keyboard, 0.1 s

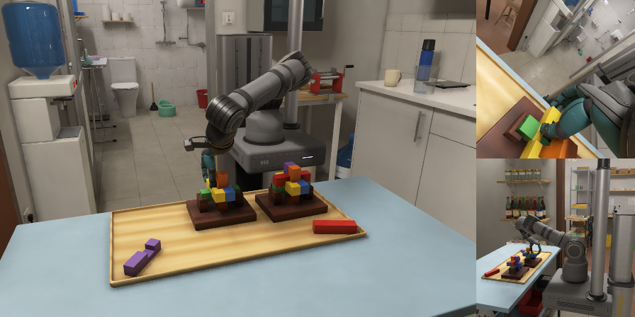R -70 368 815, -1 100 -4, -28 4 96, 34, tips 13 16 105, 18 61 106, 3 62 106. Base. Camera 1274, 0 35 94, 100 0 0

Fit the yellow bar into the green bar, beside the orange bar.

> z3 thumb 0 -1 0 index 0 1 0 middle 0 2 0
